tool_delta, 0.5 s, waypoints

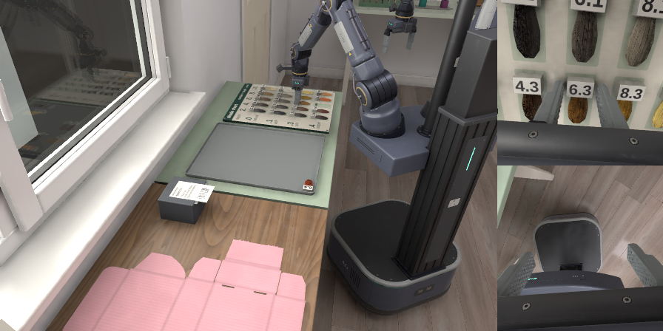R 627 574 1680, 0 100 0, 94 0 35, 110. L 216 787 1625, 1 100 1, 24 -2 97, 38. Base. Camera 815, 0 58 82, 100 0 0

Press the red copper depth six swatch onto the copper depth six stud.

R500500500500500500500 L499493467500500498500 B500500500
